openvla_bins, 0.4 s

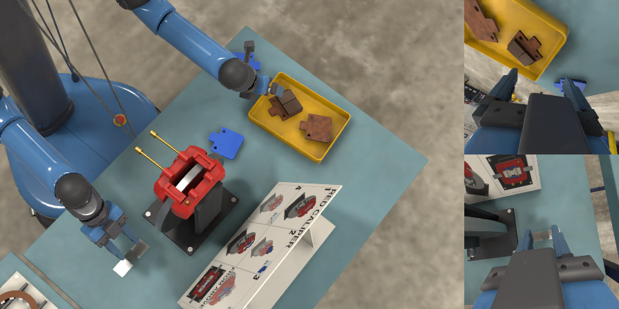R -256 222 1611, 41 64 65, -63 71 -30, 40. L 83 -183 1832, 35 5 93, -90 -26 36, 94. Base. Camera 1716, 4 -36 -93

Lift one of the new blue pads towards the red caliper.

128 128 128 128 128 128 110 120 116 134 103 115 78 255 128 128 128
